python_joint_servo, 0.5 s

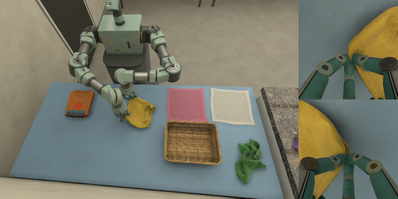R joints 102 -1 -107 63 -100 96 -49, 562 49 902, 0 0 -100, -17 -99 0, 0, tips 0 -12 144, 6 0 147, -4 3 147. L joints 93 26 -88 113 -123 113 130, 431 75 902, 0 0 -100, 18 98 0, 0, tips 0 15 144, 4 1 148, -5 0 147. Torso joints 282. Base. Camera 968 315 1835, -49 -10 -87, -8 99 -7
right.servo_j([1.789, -0.024, -1.872, 1.098, -1.741, 1.680, -0.848])
right.gripper.move(0.000)
right.move_thumb(0.000, -0.012, 0.144)
right.move_index(0.006, 0.000, 0.147)
right.move_middle(-0.004, 0.003, 0.147)
left.servo_j([1.629, 0.454, -1.533, 1.968, -2.144, 1.965, 2.266])
left.gripper.move(0.000)
left.move_thumb(0.000, 0.015, 0.144)
left.move_index(0.004, 0.001, 0.148)
left.move_middle(-0.005, 0.000, 0.147)
torso.move(0.282)
base.move(0.000, 0.000, 0.000)

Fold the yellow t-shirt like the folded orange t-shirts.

right.servo_j([1.866, -0.078, -1.861, 1.022, -1.706, 1.763, -0.910])
right.gripper.move(0.044)
right.move_thumb(0.000, 0.013, 0.126)
right.move_index(-0.033, -0.019, 0.107)
right.move_middle(0.032, -0.018, 0.109)
left.servo_j([1.722, 0.497, -1.498, 1.967, -2.070, 2.027, 2.207])
left.gripper.move(0.045)
left.move_thumb(0.000, -0.012, 0.127)
left.move_index(-0.036, 0.021, 0.105)
left.move_middle(0.032, 0.019, 0.107)
